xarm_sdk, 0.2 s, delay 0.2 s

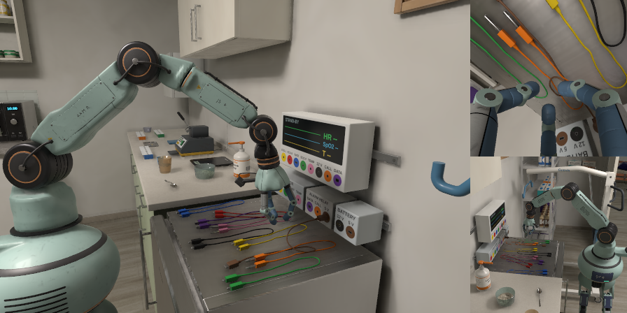R -250 -593 117, -9 -17 -98, 44 -89 11, 26, tips 0 -21 147, 18 11 147, -18 10 146. Base. Camera -911 -195 483, 90 -37 -24, -38 -93 0
arm.set_servo_cartesian([-250.3, -592.9, 117.3, 173.5, 8.6, 25.0])
arm.set_gripper_position(156)
arm.move_thumb(0.0, -21.1, 146.6)
arm.move_index(18.4, 10.6, 146.6)
arm.move_middle(-18.1, 10.3, 146.5)
base.move(0.0, 0.0, 0.0)

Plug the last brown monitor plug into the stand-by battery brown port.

arm.set_servo_cartesian([-258.2, -552.8, 112.0, 188.4, -1.1, 55.1])
arm.move_thumb(0.0, -21.3, 146.7)
arm.move_index(18.2, 10.8, 146.2)
arm.move_middle(-18.4, 10.4, 146.6)
base.move(0.1, 0.0, 0.0)
